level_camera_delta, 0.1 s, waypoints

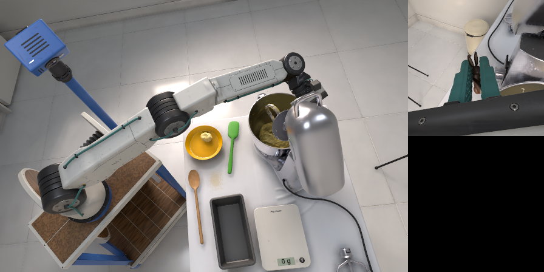R 289 868 430, 49 45 -74, -77 -17 -61, 12. Camera 1120, -12 90 42, 99 14 0

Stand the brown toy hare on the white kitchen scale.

R507486497499500500497
